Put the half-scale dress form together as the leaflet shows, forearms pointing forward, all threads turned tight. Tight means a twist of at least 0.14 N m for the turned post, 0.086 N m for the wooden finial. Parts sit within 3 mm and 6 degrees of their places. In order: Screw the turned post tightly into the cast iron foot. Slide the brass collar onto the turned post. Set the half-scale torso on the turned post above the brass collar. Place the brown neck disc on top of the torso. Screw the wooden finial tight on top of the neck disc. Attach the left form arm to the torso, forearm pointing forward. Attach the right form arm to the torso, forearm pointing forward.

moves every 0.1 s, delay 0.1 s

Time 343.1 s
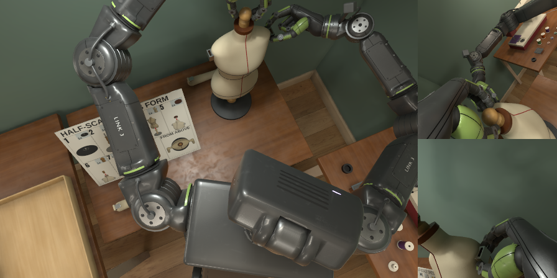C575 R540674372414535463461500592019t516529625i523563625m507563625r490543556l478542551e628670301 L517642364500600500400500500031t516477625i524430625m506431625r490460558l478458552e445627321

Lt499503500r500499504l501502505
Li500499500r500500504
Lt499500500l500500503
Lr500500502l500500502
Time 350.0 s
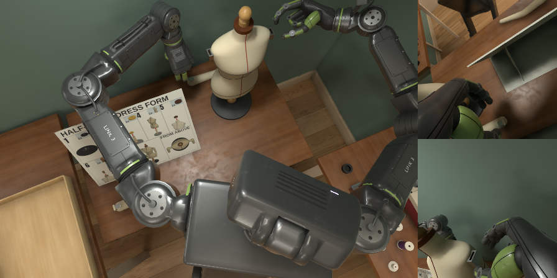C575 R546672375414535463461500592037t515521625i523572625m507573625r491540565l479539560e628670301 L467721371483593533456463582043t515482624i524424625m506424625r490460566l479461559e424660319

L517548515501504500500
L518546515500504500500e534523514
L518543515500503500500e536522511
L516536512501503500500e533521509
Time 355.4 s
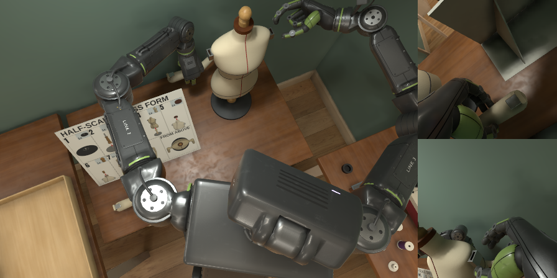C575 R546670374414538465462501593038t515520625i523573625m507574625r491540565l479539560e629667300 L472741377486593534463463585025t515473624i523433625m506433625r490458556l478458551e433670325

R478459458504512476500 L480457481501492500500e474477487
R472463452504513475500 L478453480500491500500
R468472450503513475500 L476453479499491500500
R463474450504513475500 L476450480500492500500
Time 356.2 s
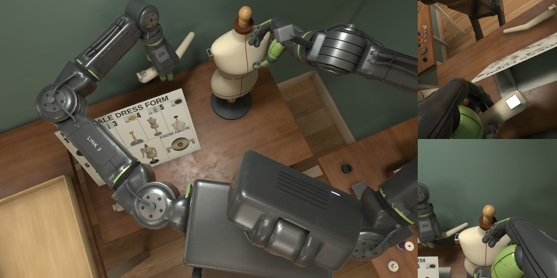C575 R522648337453588498500502600044t515518625i523576625m507576625r491540565l479539560e617610286 L454703360479593531445463575025t515473624i523433625m506433625r490457556l478458551e411654308

R446485481501502496500 L480458479492485497500
R455488494e454488504 L483462482488479495500
R467491502 L486465483485474493500
R483495503 L488467482482471492500e493494489
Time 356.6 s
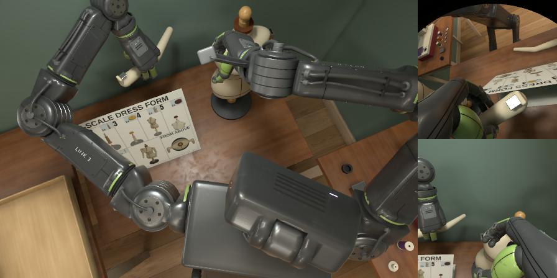C575 R499643328462592502505500600044t515518625i523576625m507576625r491540565l479539560e593598285 L445685351479597515428474564025t514473624i523433625m506433625r490457556l478458551e406650301

L489469481481470492500
L493470480481469492500
L499472478480469491500
L506476479480469491500
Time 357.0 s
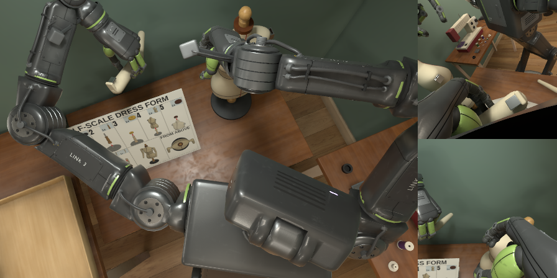C575 R495642330461592502504500600044t515518625i523576625m507576625r491540565l479539560e589597286 L440672342493598481404499529025t514473624i523433625m506433625r490457556l478458551e402649296

L513480480479469491500
L521485483479470492500
L528489486478470492500
L534494490478470492500
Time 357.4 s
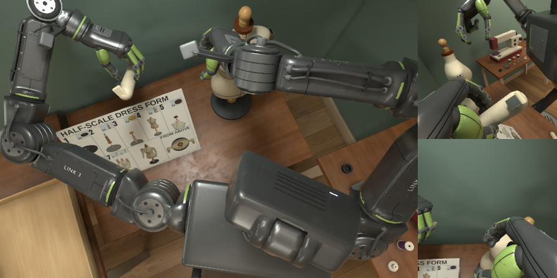C575 R495642329461592502504500600044t515518625i523576625m507576625r491540565l479539560e589598286 L446663333522587455403515481025t514473624i523433625m506433625r490457556l478458551e397653286

L538500494478470492500
L540503497477469493500
L540505499477469493500
L540506501478470494500
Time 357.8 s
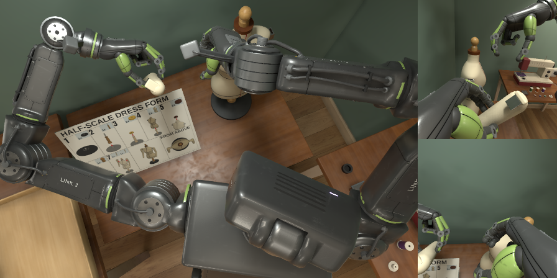C575 R495642329461592502504500600044t515518625i523576625m507576625r491540565l479539560e589598286 L463661330554565446424511436025t514473624i523433625m506433625r490457556l478458551e393657276

L538506501479473495500
L532506501483477496500
L525505501487482497500
L514502500493490498500
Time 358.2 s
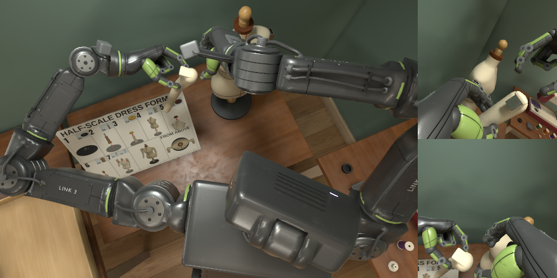C575 R495642329461592502504500600044t515518625i523576625m507576625r491540565l479539560e589598286 L480663332579543456455492411025t514473624i523433625m506433625r490457556l478458551e391660270

L505500499t502485496m500508497
hold
hold
hold
hold
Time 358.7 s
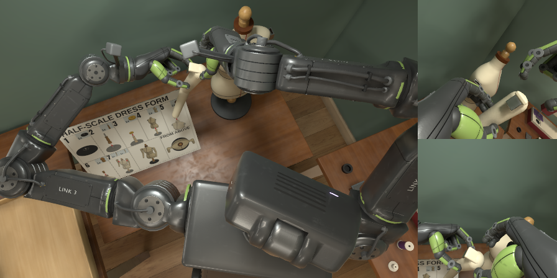C575 R495642329461592502504500600044t515518625i523576625m507576625r491540565l479539560e589598286 L483664332583539461463487408025t514473624i523433625m506433625r490457556l478458551e391660269

R503499499 L502499498
hold
hold
hold
R500503498 L501499499
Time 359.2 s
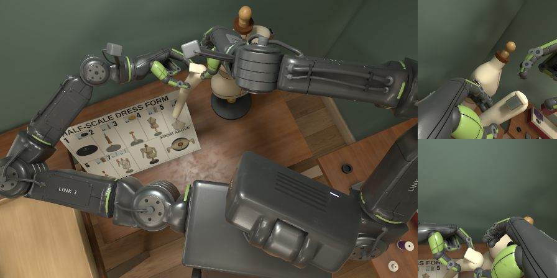C575 R495642330461592502504500600044t515518625i523576625m507576625r491540565l479539560e589598286 L484664332583539461463487408025t514473624i523433625m506433625r490457556l478458551e391660269

R499509498501500500500
R497514498
R496516498501500500500
R495516499501500500500
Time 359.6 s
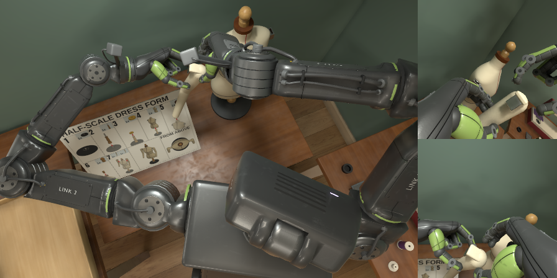C575 R494647329461592503504499600044t515518625i523576625m507576625r491540565l479539560e588598287 L484664332583539461463487408025t514473624i523433625m506433625r490457556l478458551e391660270

R495515500t500507500i500495500m499495500
R496512499
R497509498t500506500i500495500m500495500 Lt503485496
R499504499t500505500i500495500m500495500
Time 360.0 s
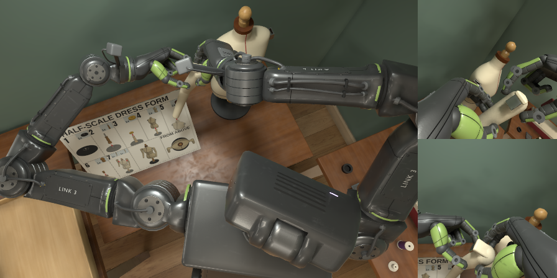C575 R492653330461592503504498600034t515523625i523572625m506572625r491540565l479539560e586599289 L483664332583539461463487408025t515473624i523433625m506433625r490457556l478458551e391660270

Rt500505500i500495500m500495500
Rt500500499i500495500m500495500
R501499498t500504499i500499500m500499500
Rt501510498i500498499m500498499r499500498l500501498
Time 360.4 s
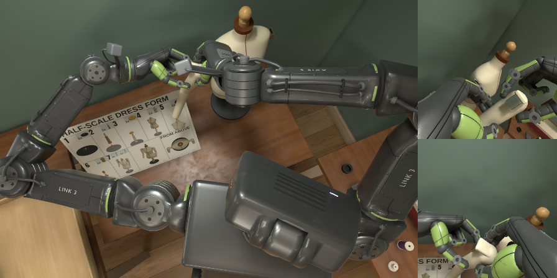C575 R491654330461592503504498600030t515523625i524568626m506568626r491540565l479539560e585599289 L484664332583539461463487408025t515473624i523433625m506433625r490457556l478458551e391660270

Rt501515497i499496499m500497498r500500497l501500497
Rt501513497m500495498r500500497l501500497
Ri499493498m500494498r500500497l501501497
Rm500493498r500500497l501500497
Rr500500497l500500498
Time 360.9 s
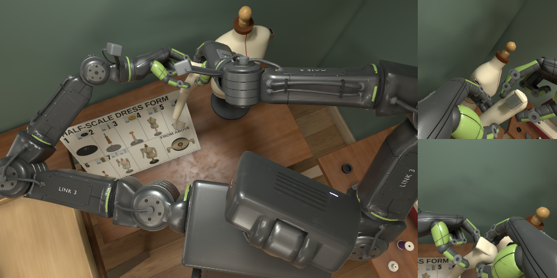C575 R491654330461592503504498600028t515526624i523569626m506569625r490540562l479539556e585599289 L483664332583539461463487408025t516473624i523433625m506433625r490457556l478458551e391660270

Rr500500497l500500498 Lt501489497i500506498m500506498
Lt500496499i500502499m500502499
Rm500494498r500501498l500501498 Lt500501500i500499500m500499500
Lt500503500i500497500m500497500
R504499499 L500498499t500501500i500499500m500499500
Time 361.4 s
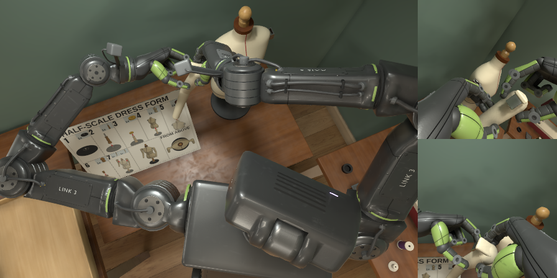C575 R491654330461592503504498600028t515526624i524568625m506569625r491540558l479540553e585599289 L484664332583539461463487408027t515475624i524432625m506432625r490457556l478458551e391660270

R514497500501497497500i499494499r499501499l500501499e510499497 L495496501t500502500i500497500m500497500
R528495502502494494500e521501496 L490494504500500501500t500506500i500493500m500493500r500501502l500501501
R541494505502492491500e533505497 L483493507501499503500r500503504l500501503
R551494508501490489500r500502499e539510498 L477494510503498506500t500505500r500502506l501503504
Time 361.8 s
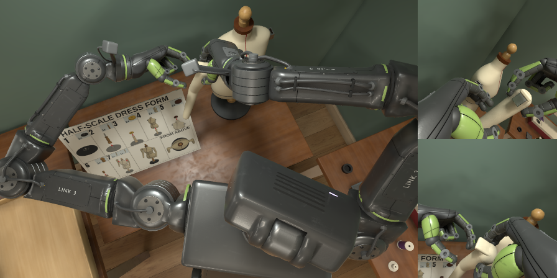C575 R497653331465594503500497600028t515526624i523568625m506569625r490541557l478541552e590599288 L481663333583539461463487408035t515478624i524428625m507428625r490457557l478459551e391660269

R556494513502488487500e541513497 L470499512504497509500r500501504l501501505
R557495518502487487500e538516497 L467506513506497512500
R555496522502487487500e533517498 L468514511507496514500r500500502l500500503
R553498526502488487500 L471519508507496515500r500500502
